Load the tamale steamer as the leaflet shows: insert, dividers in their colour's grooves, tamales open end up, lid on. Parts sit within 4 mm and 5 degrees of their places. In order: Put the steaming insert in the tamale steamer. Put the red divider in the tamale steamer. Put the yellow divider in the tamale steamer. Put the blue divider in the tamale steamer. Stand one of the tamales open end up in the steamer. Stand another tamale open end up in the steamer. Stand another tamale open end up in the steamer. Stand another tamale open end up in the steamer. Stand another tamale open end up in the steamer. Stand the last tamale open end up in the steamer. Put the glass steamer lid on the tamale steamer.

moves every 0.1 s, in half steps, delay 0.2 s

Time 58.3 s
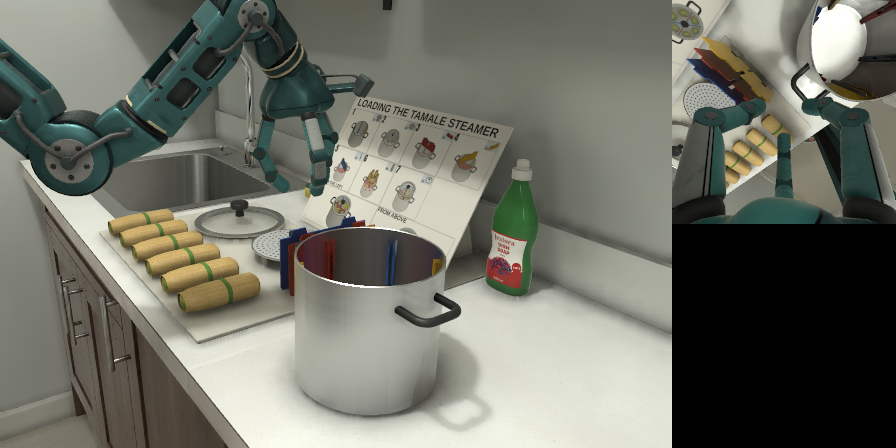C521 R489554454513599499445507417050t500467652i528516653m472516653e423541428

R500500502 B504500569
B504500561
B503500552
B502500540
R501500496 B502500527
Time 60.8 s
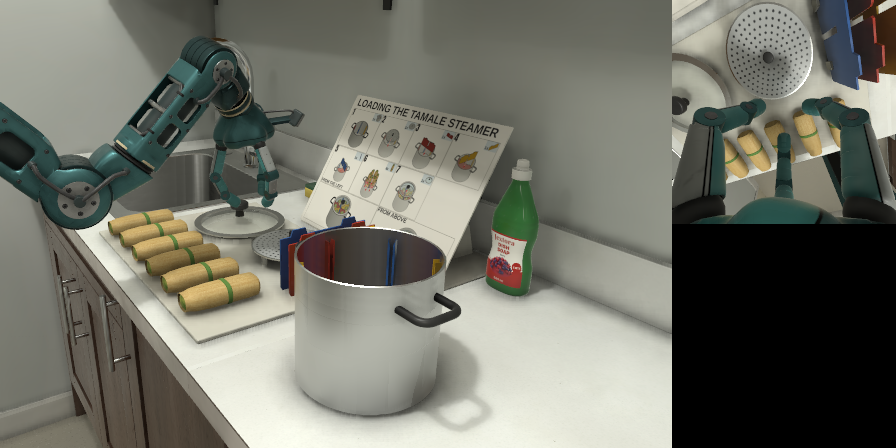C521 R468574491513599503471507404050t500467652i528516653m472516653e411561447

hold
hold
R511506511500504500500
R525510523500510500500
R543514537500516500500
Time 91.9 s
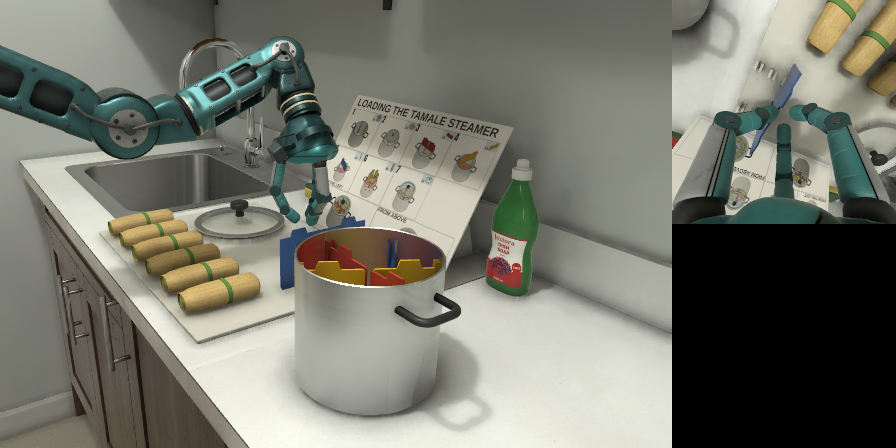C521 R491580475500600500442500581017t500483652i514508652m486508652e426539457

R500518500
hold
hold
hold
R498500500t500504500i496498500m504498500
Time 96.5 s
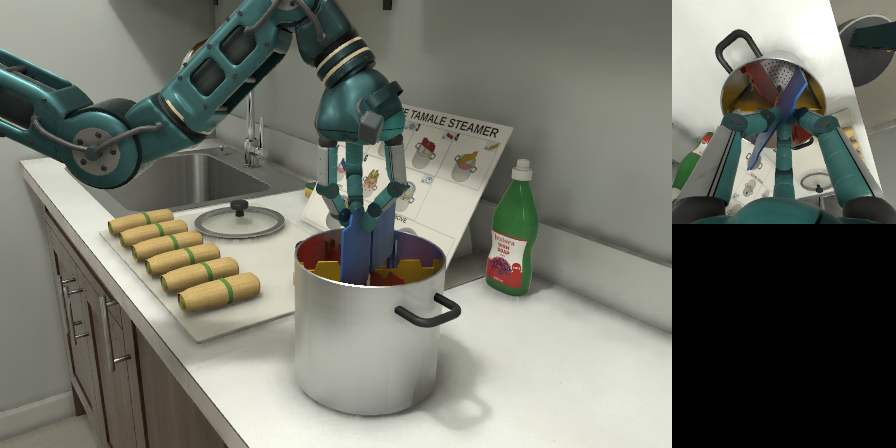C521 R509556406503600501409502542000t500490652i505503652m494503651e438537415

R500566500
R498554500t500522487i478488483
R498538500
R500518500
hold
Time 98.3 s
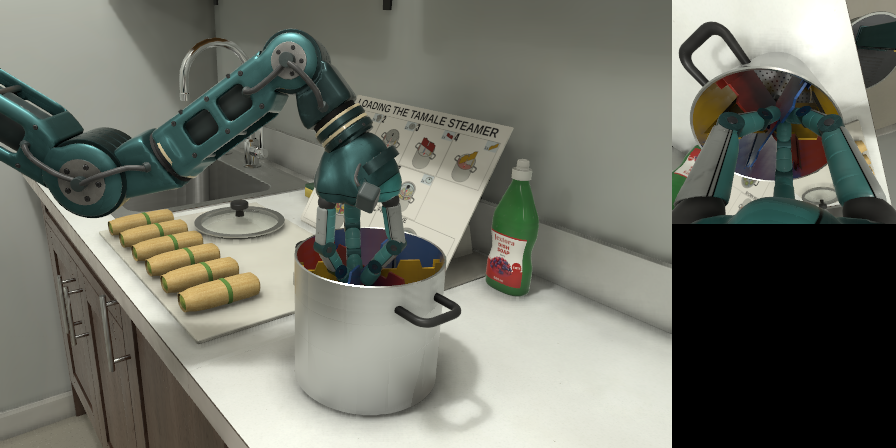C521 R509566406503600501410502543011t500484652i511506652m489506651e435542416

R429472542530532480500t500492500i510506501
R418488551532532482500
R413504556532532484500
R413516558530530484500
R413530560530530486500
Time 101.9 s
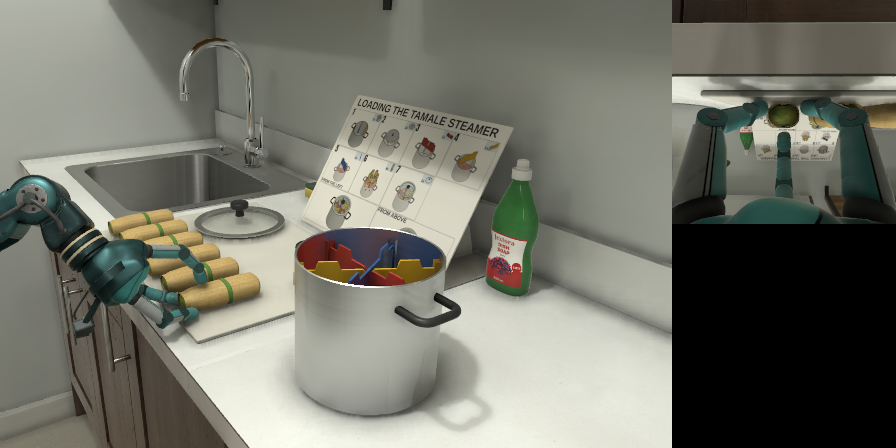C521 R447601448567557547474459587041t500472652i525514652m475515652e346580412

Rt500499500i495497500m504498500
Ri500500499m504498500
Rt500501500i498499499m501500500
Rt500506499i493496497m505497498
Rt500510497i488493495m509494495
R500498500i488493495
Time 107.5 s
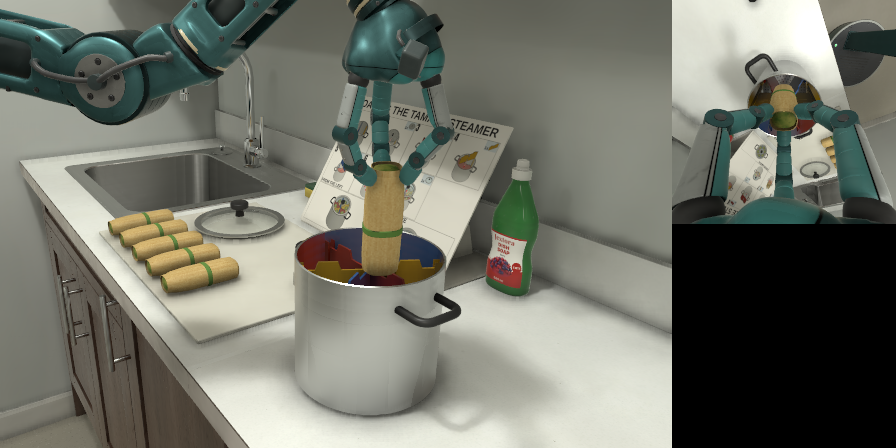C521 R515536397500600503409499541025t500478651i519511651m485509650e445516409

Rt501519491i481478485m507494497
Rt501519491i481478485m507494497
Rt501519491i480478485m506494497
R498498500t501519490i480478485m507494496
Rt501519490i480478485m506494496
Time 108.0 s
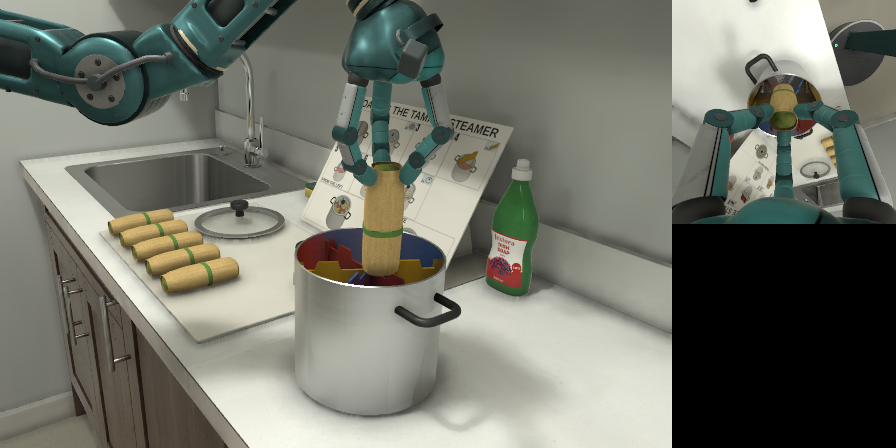C521 R515536397500600503409499541025t500478651i519511651m485509651e445516409

R498498500t501519490i480478485m506494496
Rt501519490i481478485m506494496
Rt501519491i481478485m506494496
R498502502t501518491i481478485m506494497
R497518506500500502500t501518491i481478485m506494497
R496538513t501519491i480478485m506494497
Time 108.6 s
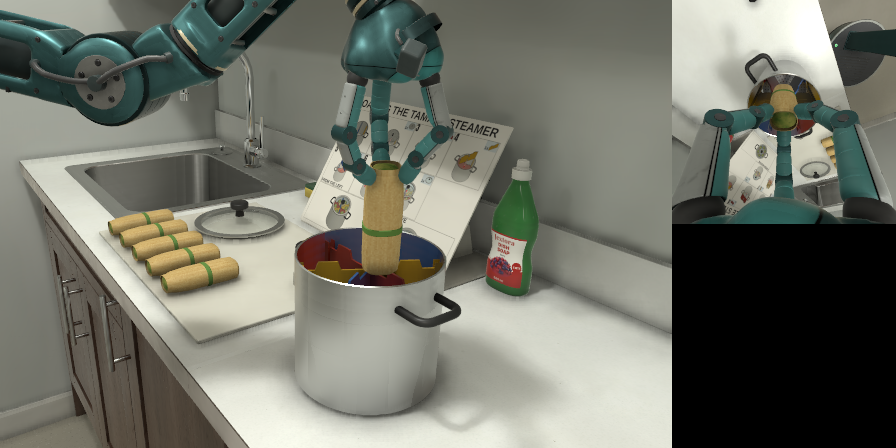C521 R515536397500600503409499541025t500478651i519511651m485509650e445517409

R496560515492500501500t501519491i480478485m506494497
R498576514484500500500t501519491i481478485m506494497
R498588516480500499500t501519491i481478486m506494497
R498588514481500496500t501519490i480478485m506494496
R497576508488500498500t501519491i480478485m506494497
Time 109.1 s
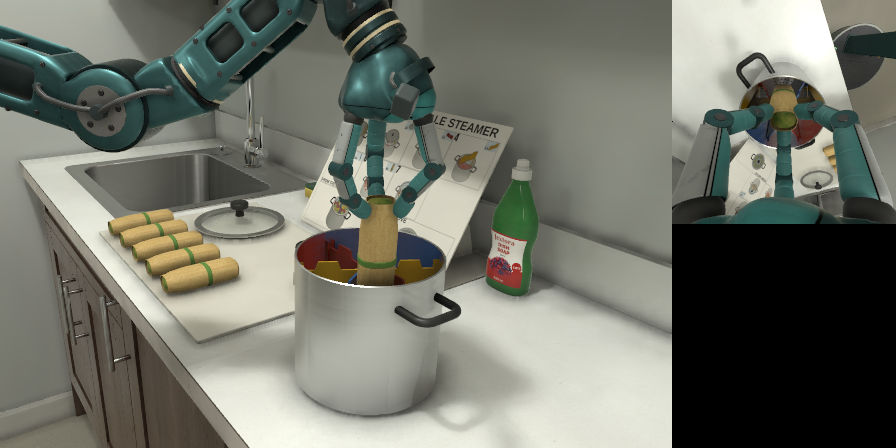C521 R514551400499600496409501542025t500478651i519511651m485509650e441529414

R498558502t501519491i480478485m506494497
R500544498t501519491i480478485m506494497
R500534498t501519491i480478485m506494497
R498520500t501519490i480478485m506494496
Rt501519490i481478485m506494496
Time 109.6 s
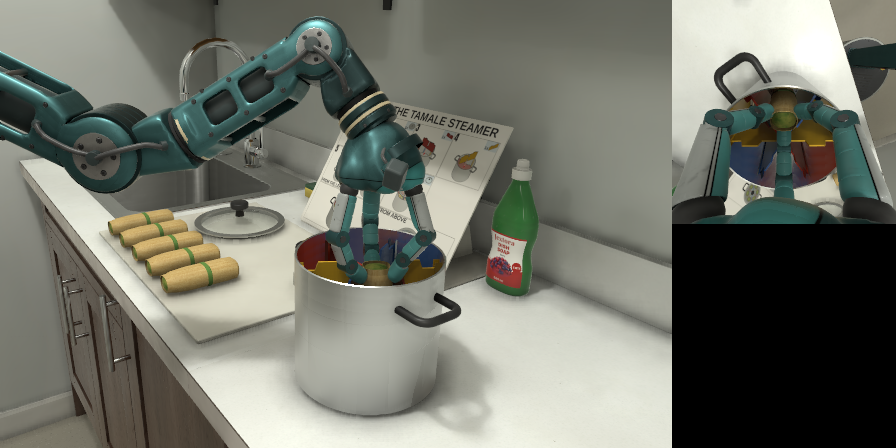C521 R514568401500599489409505541025t500478651i519511651m485509650e437538417

Rt501519490i481478485m506494496
Rt501519491i481478485m506494497
R500500498t501514494i483487490m504495498
Rt500505498i495494497m501498499
R500500500t500499500i501500500m499500500
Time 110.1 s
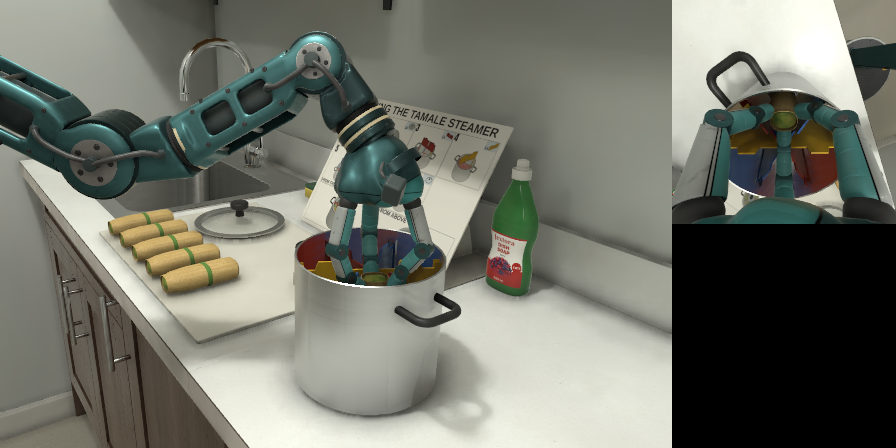C521 R514570401500599489409505541025t500478651i519511651m485509650e437539417

R500496500t500499500
R498492500t500499500i501501500m498501500
R498484500t500498500i502501500m497502500
R500474500t500493500i506504500m491505501
R500454500t500494501i506504501m491505502
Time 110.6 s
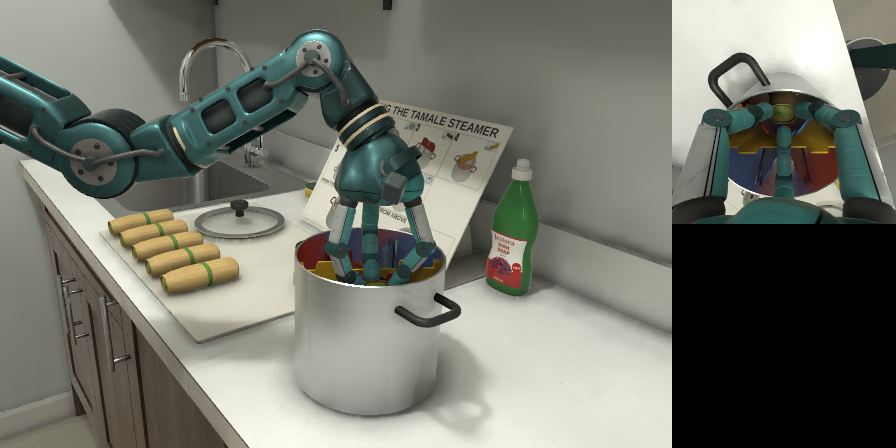C521 R514569401500599489409505541030t500475651i521512652m483510650e437538417

R496442503502502500500t500495501m492505502
R476446519511512491500
R456458536520524481500
R434480551523530479500t500499500i501501500
R424498563526530480500
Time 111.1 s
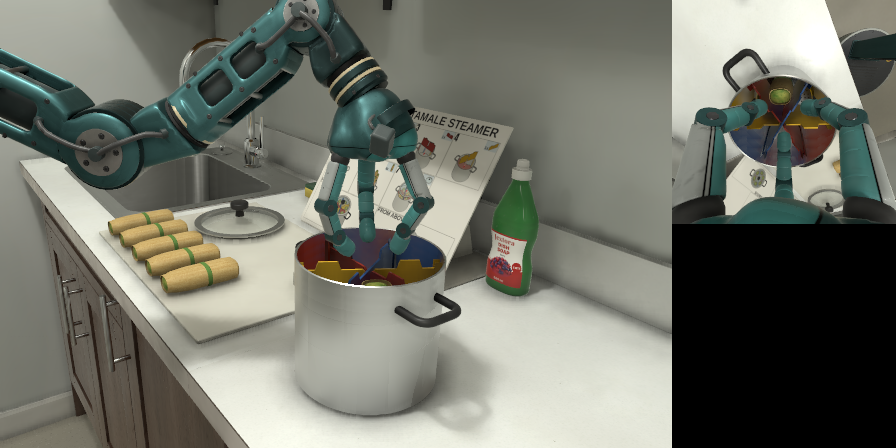C521 R510556405507600496414508550046t500469652i527516652m473516652e437539417

R419514571526528480500
R417520572524528483500
R415526572524526485500
R415530572524524485500
R417536572524524485500
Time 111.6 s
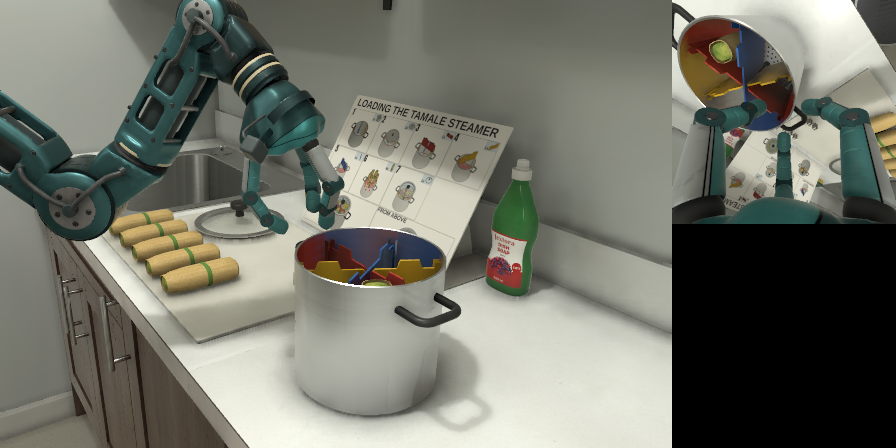C521 R489558423528595514431510572048t500468652i528516652m473516653e421558425

R419540571526524484500
R418542569526524484500
R418544569526524486500
R420544567527524488500
R420544565529522488500
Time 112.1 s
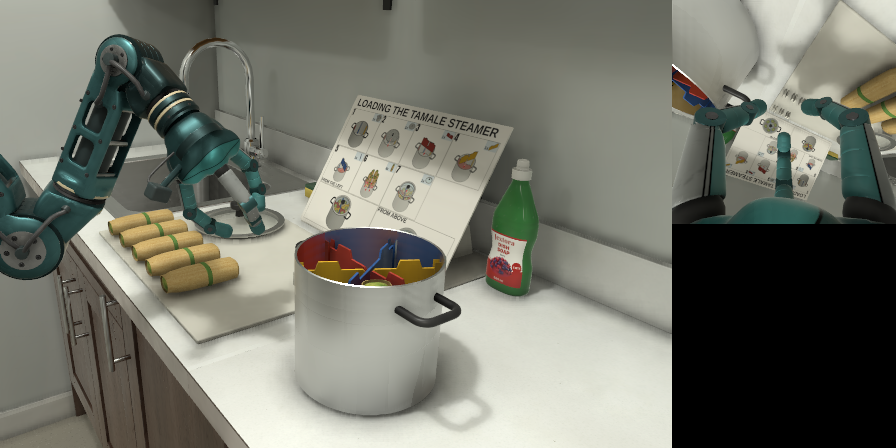C521 R468568443547584526450500587048t500468652i528516652m473516653e397574431

R422544563531522490500
R425544558531520492500
R428542550531518492500
R435540539533516492500
R441538526535512493500
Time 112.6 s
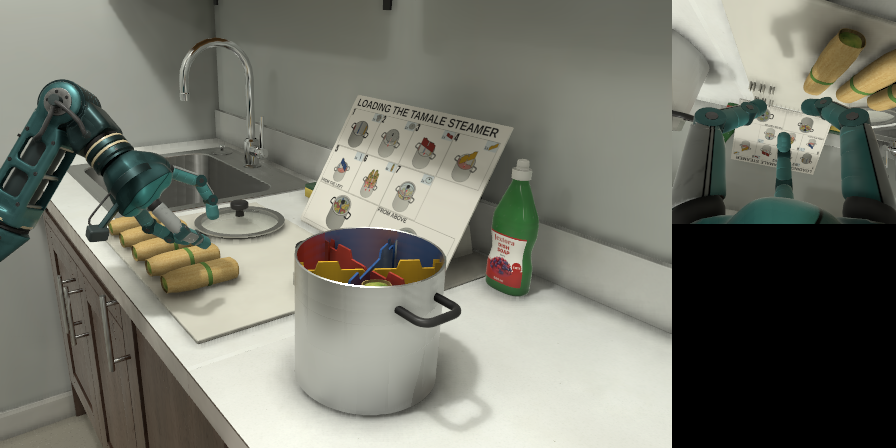C521 R447580459561570537468480592048t500468652i528516652m473516653e370581425

R450538517534510496500
R469538508524506499500
R488534502512502500500
R498522500
hold
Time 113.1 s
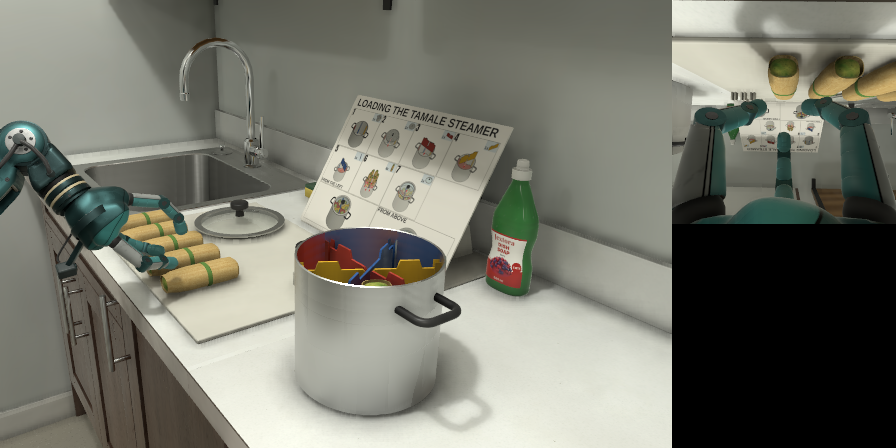C521 R437589464567558547474459588048t500468652i528516652m473516653e354581410

hold
hold
hold
hold
R502500500
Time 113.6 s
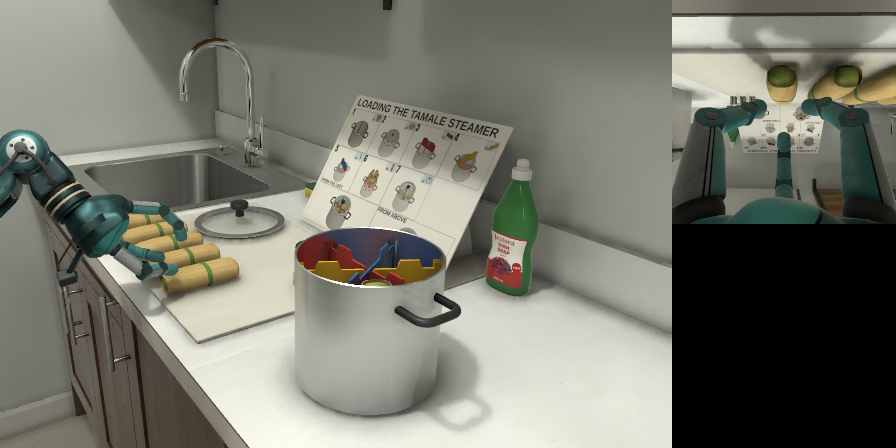C521 R437590464567558547474459587048t500468652i528516652m473516653e354581410

hold
hold
hold
R500514498
R500530498
R500538498
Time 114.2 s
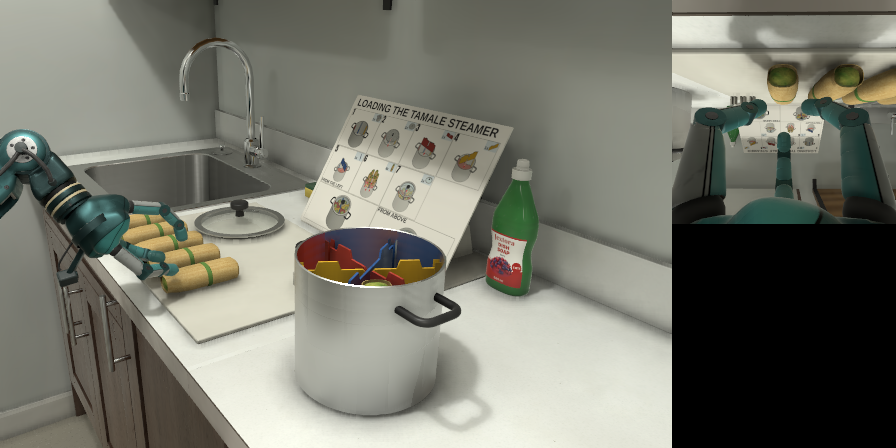C521 R437591464567558547474459587048t500468652i528516652m473516653e353581409

R500538498
R500534498
R500528498
R500516500
hold
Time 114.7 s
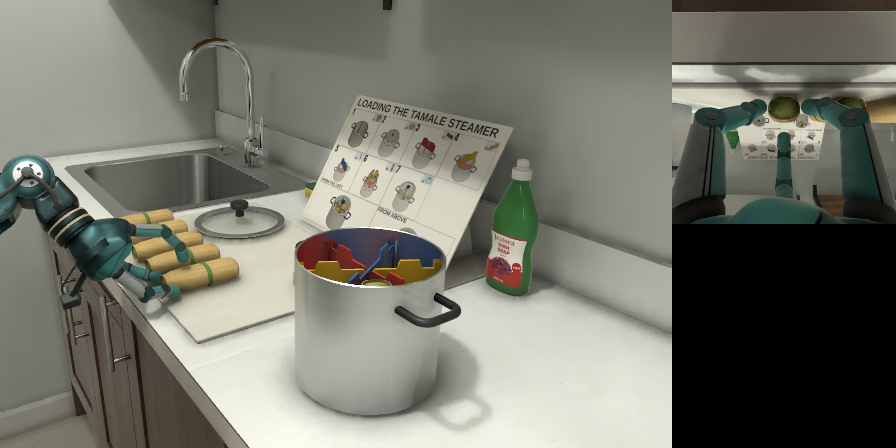C521 R437601463567558547474459587048t500468652i528516652m473516653e350580406

hold
Rt500504501i496498500m504497500
hold
Rt500504500i496498500m505497500
Rt500505500i496498500m505497500
R500500500t500506500i496498500m504497500
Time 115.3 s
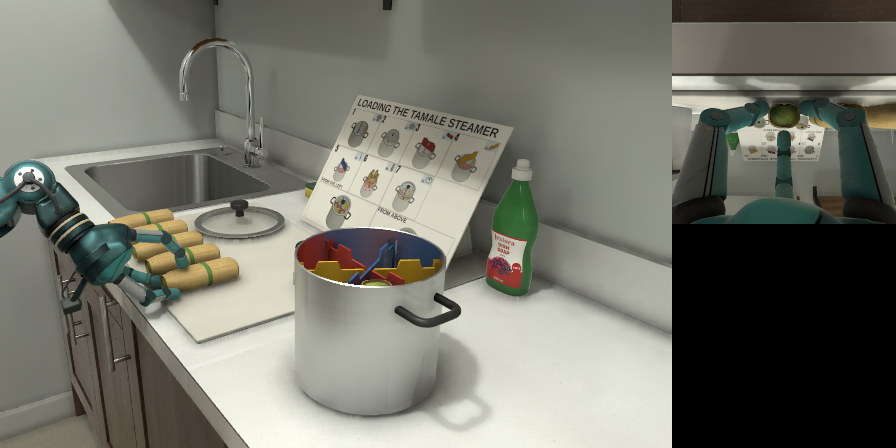C521 R437601463567558547474459587039t500472653i525514652m476514653e350580406

Rt500501500i499499500m505497500
Rt500503499i497498499m503498499
Rt500507497i491495496m508495496
Rt500510496i488493495m511494495
hold
R500492500
R503478504
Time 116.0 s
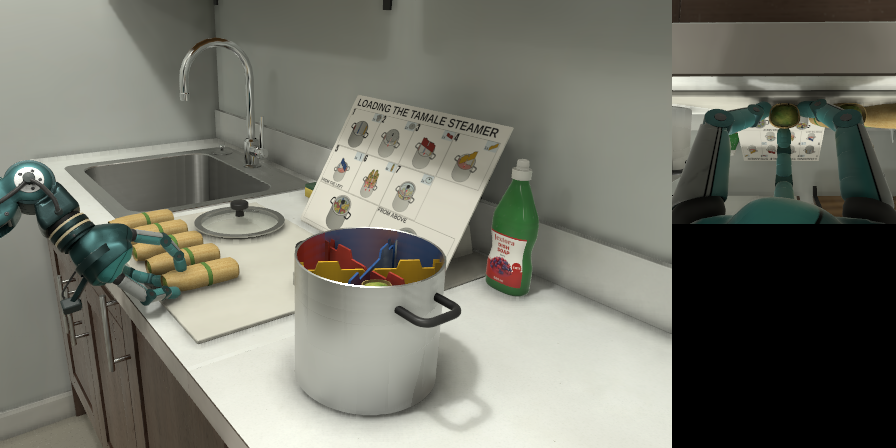C521 R437601463567557547474459587033t500475653i523513652m480511652e350580406

R507466505
R511456509i489493495m507496496
R513456508t500509497i489493495m504497498
R511464507
R507476505t500510496i489492495
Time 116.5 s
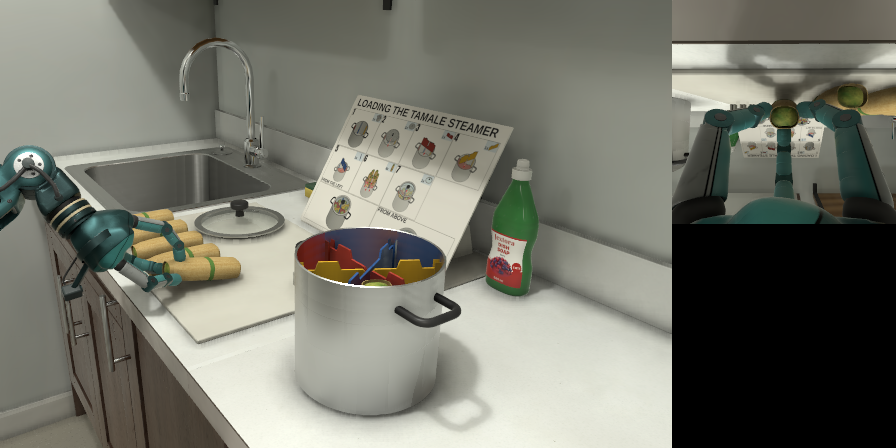C521 R439593464567558547474459587028t500476652i522512652m485508650e354581411

Rt500511496i487491494m505497498
Rt500512495i486490493m506496497
R500498500i486490493
Ri487489493
R506494503497500504500t500517492i480485488m512493493
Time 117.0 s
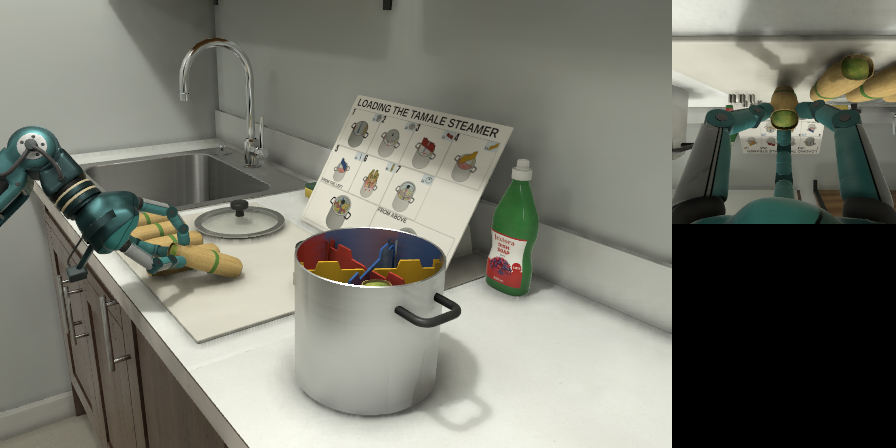C521 R440589465567558547474459588026t500477652i521512652m486508650e356582413

R513484506490500513500t500519491i479484487m514492492
R532472512480492515500i479484487
R561462516469480510500i479484487
R589456517463474507500i479483487
R609452514463476507500i479483487
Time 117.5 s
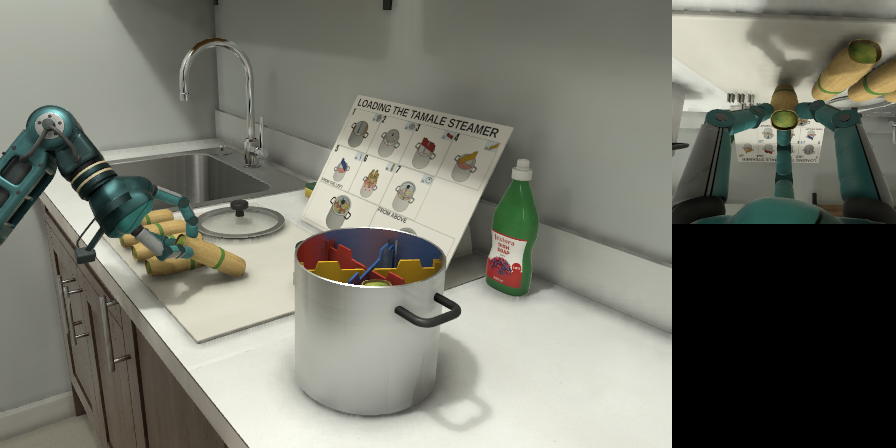C521 R447584467558570542471470591025t500477652i520512651m486508650e370581426

R622450510467484510500t501519491i479483487
R630450505472494514500t501519491i480483487
R631456501478504515500t501519491i480482487
R629466499482514516500t501519491i480482487
R619476496488526518500t501519491i480482487m513492493
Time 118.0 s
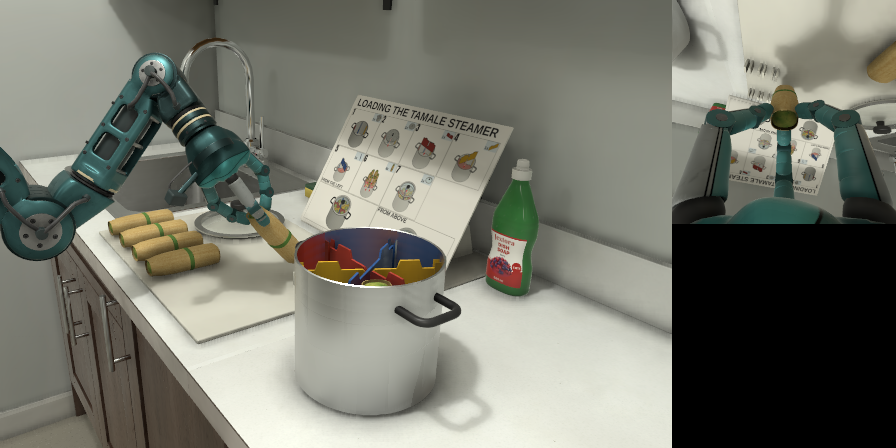C521 R479572469544586526462492592025t500477652i520512651m486508650e405566445

R606486494496534517500t501519491i480482486m512493493
R591496490502542514500t501519490i479482486
R575504490508550511500t501519490i479481486
R559510488515556506500t501519490i480481486
R545518488521562503500t501519491i479481486
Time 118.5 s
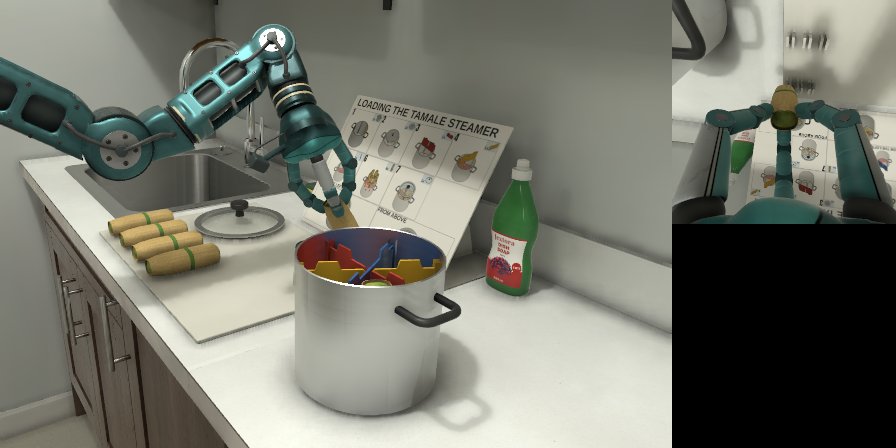C521 R506570467535593510495491599025t500478651i520512651m486508650e430538451

R531524490524568499500t501519491i479481486m511493494
R519524491524572495500t501519491i479481486
R511524492525574493500t501519491i479481486
R507522495527574488500t501519491i479480486
R503518496527576488500t501519491i479480485m511494494
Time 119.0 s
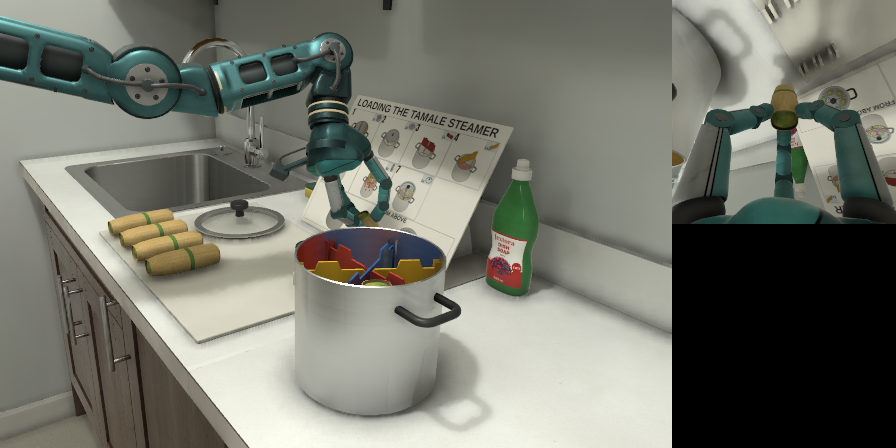C521 R514575464542591506553470579025t500478651i520512651m486508650e438520450

R498514498527578490500t501519490i479480485
R496508499527578494500t501519491i479480485m510494494
R492504499528578498500t501519491i479480486
R490494497529578504500t501518491i479480485m510494495
R487486494532578510500t501519491i479480485
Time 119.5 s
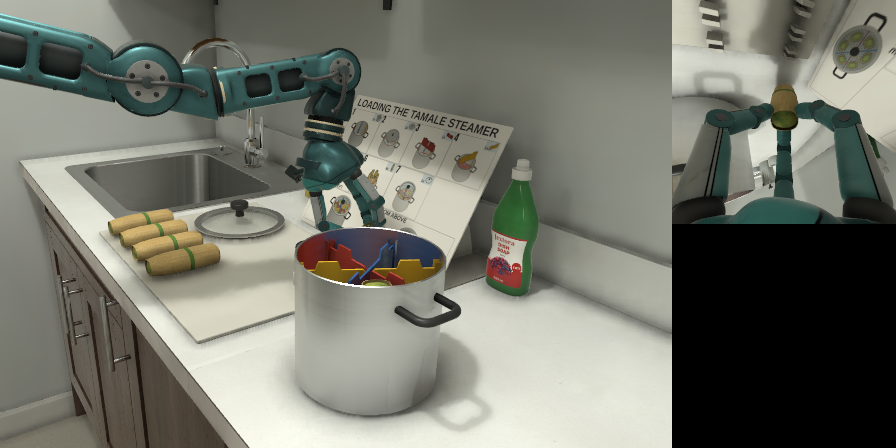C521 R514579463549587494587453516025t500478651i520512651m486508650e439521447

R491476491534576514500t501519491i479479485m509494495
R490470487535572518500t501519491i479479485
R494456483533570520500t501519490i479479484
R497444476533566520500t501519491i479479485
R502434471531564518500t501519491i480479485m509495496
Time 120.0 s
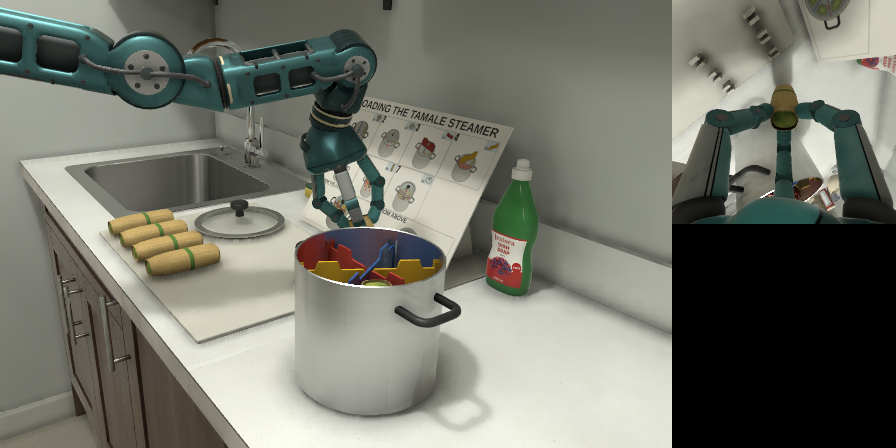C521 R511572461531595493577471444025t500478651i520512651m486508650e443516439

R506426467529562518500t501519491i480479486
R509416462526560515500t501519491i480479485m508495496
R512414456524560513500t501519490i479479484
R514416450522558511500t501519490i480479485
R517416443517558510500t501519490i480479485
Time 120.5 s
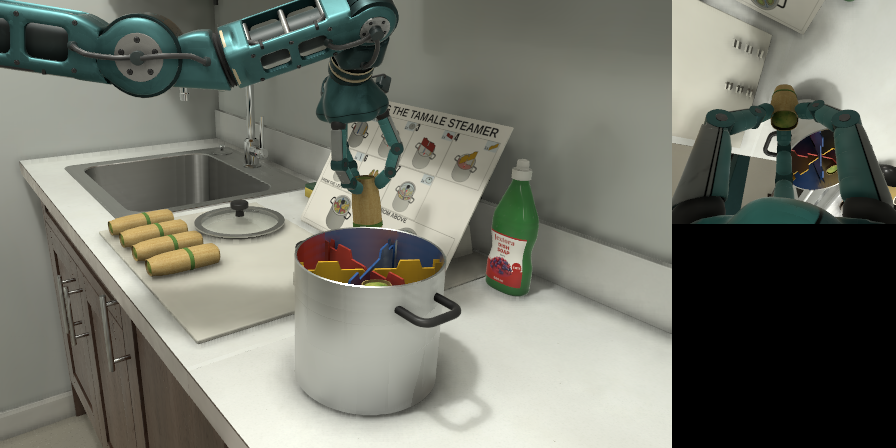C521 R513552452515599505535500406025t500478651i520512651m486508651e446511426

R520420435513558506500t501519490i481479485m508495496
R521428429509560507500t501519490i481479485
R522440420507560505500t501519490i481479485m507495496
R525454414503562504500t501519491i481479486
R524472410499564504500t501519491i481479486
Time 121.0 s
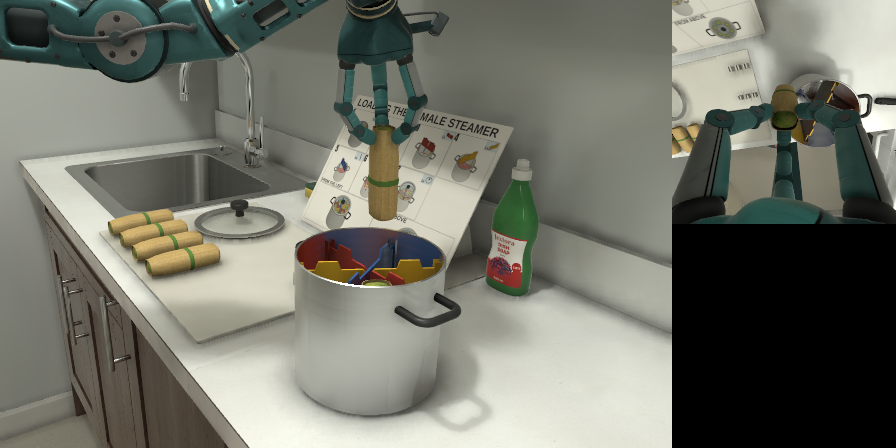C521 R518532434513599510480512403025t500478651i520512651m486508651e447505414

R523488412495564505500t501519491i481479486
R520504421492564503500t501519491i481479486
R518518435492562503500t501519491i481479486
R512530456494550503500t501519491i481479486
R507536477496530503500t501520490i481478485
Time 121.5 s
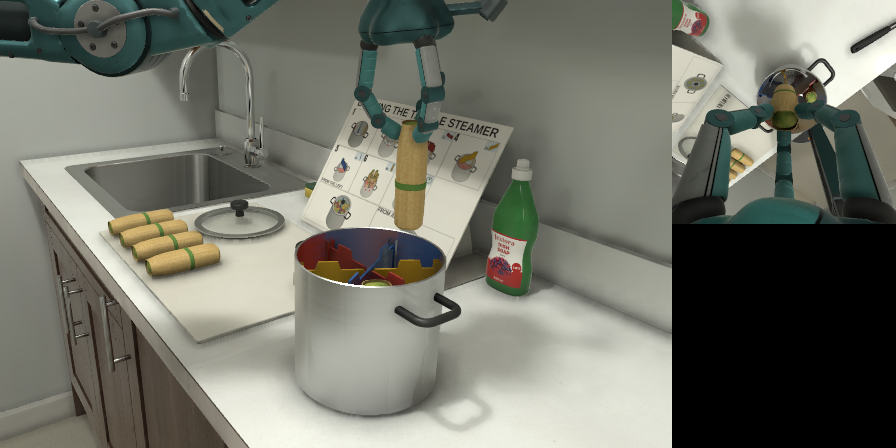C521 R524530412511599499428507431025t500478651i520512651m485508650e447505408

R503530492496514501500t501520490i481478485m507495497
Rt501519491i481479486
R498502502t501519491i481479486
Rt501519490i481479485
Rt501520490i481478485
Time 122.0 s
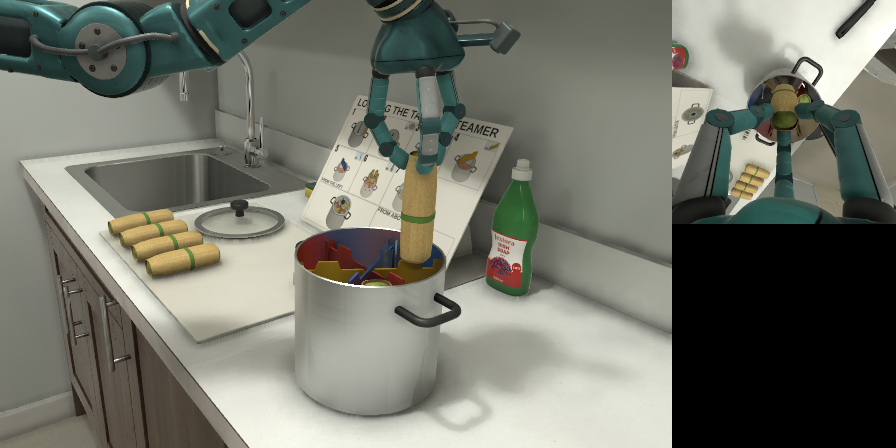C521 R525536408510599496419505442025t500478651i520512651m485508651e446509408

Rt501520490i481478485
Rt501519490i481479485
R498508500t501519491i481479486
R496526501502500498500t501519490i481479485
R496550499t501519490i481479485
R498572498t501519490i481479485
